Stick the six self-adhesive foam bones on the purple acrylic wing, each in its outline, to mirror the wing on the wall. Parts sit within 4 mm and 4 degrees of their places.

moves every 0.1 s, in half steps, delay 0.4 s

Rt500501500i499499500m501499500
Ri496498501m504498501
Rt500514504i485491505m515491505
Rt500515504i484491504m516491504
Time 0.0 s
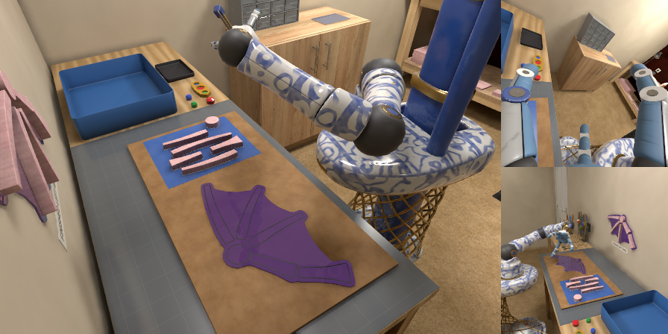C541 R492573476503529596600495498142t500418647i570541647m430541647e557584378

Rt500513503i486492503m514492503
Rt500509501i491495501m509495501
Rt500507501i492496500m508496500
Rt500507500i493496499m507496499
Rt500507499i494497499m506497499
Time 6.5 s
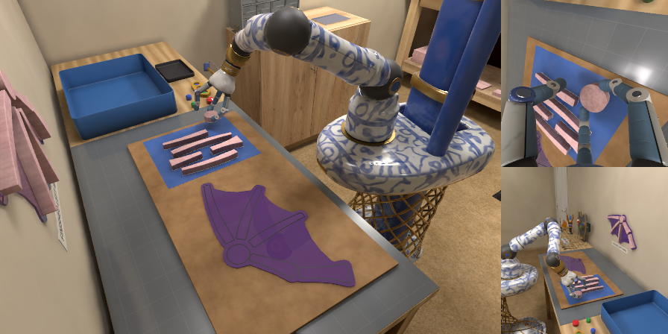C541 R459632488448583483579555525056t500460646i529517647m470516647e519552427

R529498367e596490409
R531500363e603496414
R529500363500498500500e608500423
R529500363e611506433
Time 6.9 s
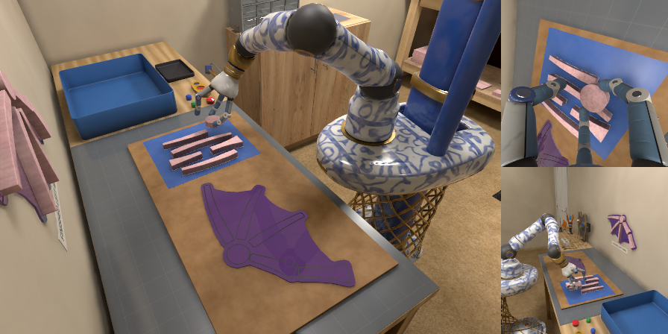C541 R463630467447583483579556525056t500460646i529517647m470516647e533547411

R529500361e612510443
R531500361e610514455
R531500363e605516467
R529500363e598520474
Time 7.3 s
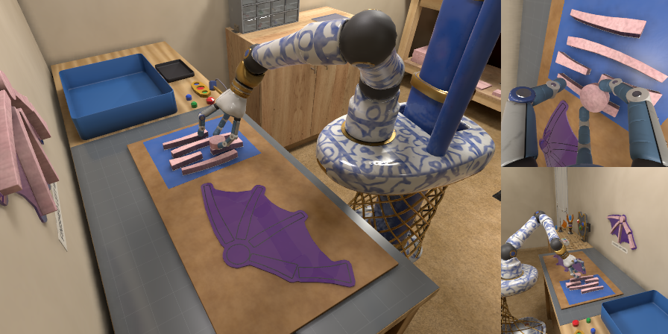C541 R469630437447583483579556526056t500460646i529517647m470516647e556548394

R529500363e587524481
R529500363e577528483
R529500363498498500500e566532486
R529502363e556536487
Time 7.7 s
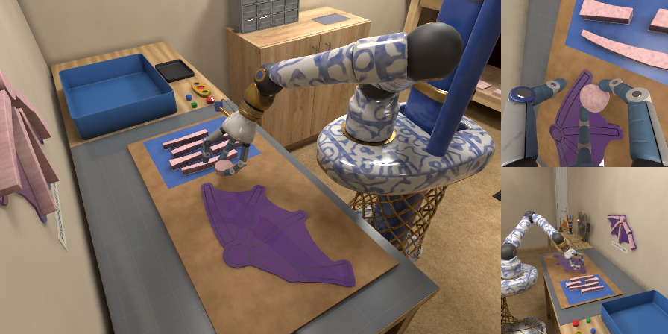C541 R476629408447583483579556526056t500460646i529517647m470516647e579551385

R529506367e544540487
R527512384500498500500e530540488
R520516408e518536488
R513516443e507526491
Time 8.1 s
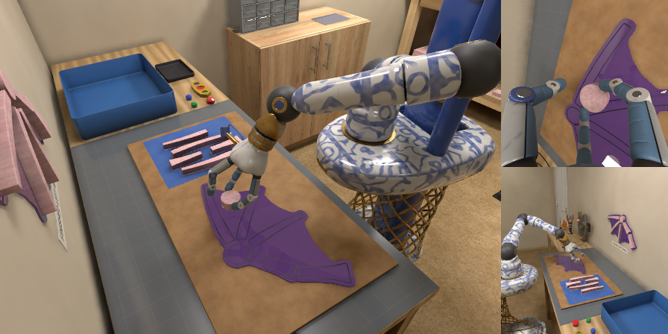C541 R482630378447583483579556526056t500460646i529517647m470516647e594558382

R508514471
hold
R500502498
hold
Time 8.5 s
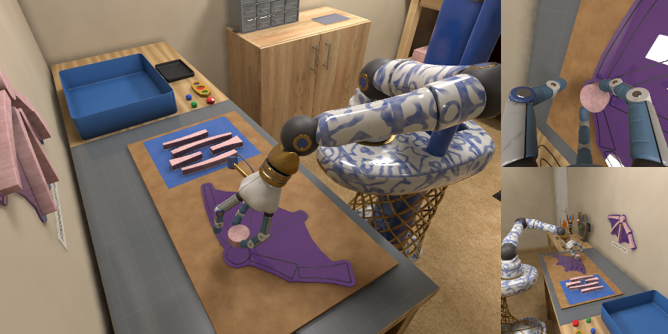C541 R486633358447583483579555527056t500460646i529517647m470516647e599566379

hold
hold
hold
R498498502
hold
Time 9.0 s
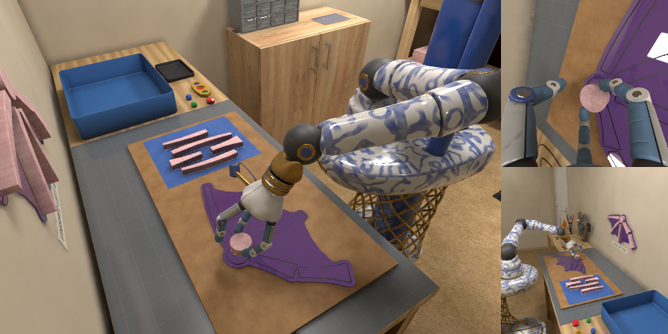C541 R487634356447583482579556527056t500460646i529517647m470516647e599567379

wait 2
R494504499500502500500
R488512497
R490520497500502500500
R496524500
R500522500
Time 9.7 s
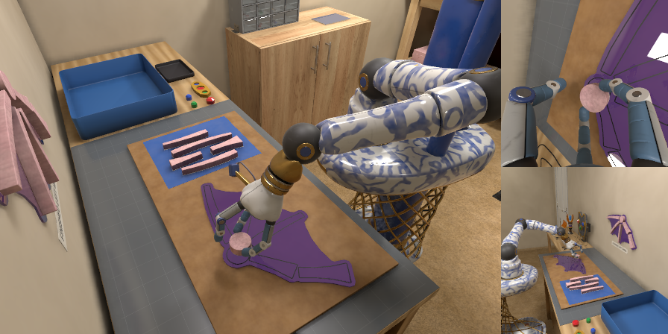C541 R486634356447583482579556527056t500460646i529517647m470516647e599567379

R500518500
R500512500
R500506500
R500504500
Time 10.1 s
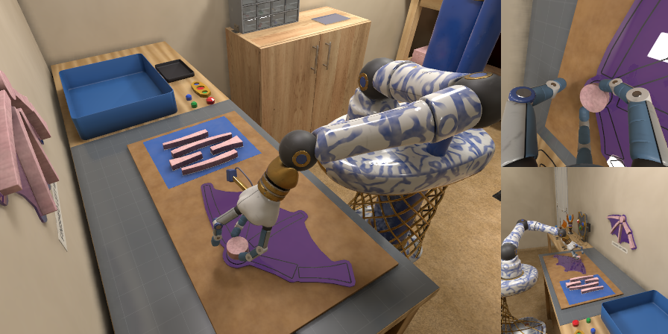C541 R485638356447583483579556526056t500460646i529517647m470516647e597569378

hold
hold
Ri494500499m506500499
Ri498500500m502500500
